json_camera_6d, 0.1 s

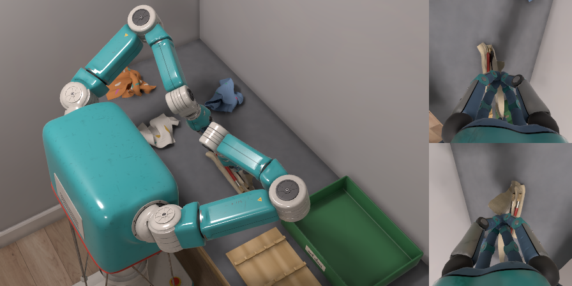R 84 63 1684, 38 36 85, -92 3 40, 0, tips 0 -5 124, 8 0 125, 0 6 128, -7 0 128. L -18 -47 1772, 39 38 84, 14 -92 36, 0, tips 0 6 125, 7 0 124, 0 -7 125, -6 0 125. Base. Camera 1484, 2 -65 -76
{"right": {"position": [0.084, 0.063, 1.684], "rotation": [-0.116, 0.932, -0.343, -0.916, 0.033, 0.400], "gripper": 0.000, "thumb": [0.000, -0.005, 0.124], "index": [0.008, 0.000, 0.125], "middle": [0.000, 0.006, 0.128], "ring": [-0.007, 0.000, 0.128]}, "left": {"position": [-0.018, -0.047, 1.772], "rotation": [-0.911, 0.026, 0.412, 0.135, -0.924, 0.358], "gripper": 0.000, "thumb": [0.000, 0.006, 0.125], "index": [0.007, 0.000, 0.124], "middle": [0.000, -0.007, 0.125], "ring": [-0.006, 0.000, 0.125]}, "base": [0.000, 0.000, 0.000]}

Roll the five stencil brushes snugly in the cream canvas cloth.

{"right": {"position": [0.076, 0.068, 1.682], "rotation": [-0.126, 0.923, -0.364, -0.925, 0.023, 0.378], "gripper": 0.000, "thumb": [0.000, 0.013, 0.112], "index": [-0.020, 0.000, 0.105], "middle": [0.000, -0.027, 0.107], "ring": [0.025, 0.000, 0.106]}, "left": {"position": [-0.026, -0.041, 1.771], "rotation": [-0.918, 0.020, 0.396, 0.142, -0.916, 0.376], "gripper": 0.000, "thumb": [0.000, -0.014, 0.112], "index": [-0.018, 0.000, 0.106], "middle": [0.000, 0.019, 0.106], "ring": [0.022, 0.000, 0.106]}, "base": [0.000, 0.000, 0.000]}
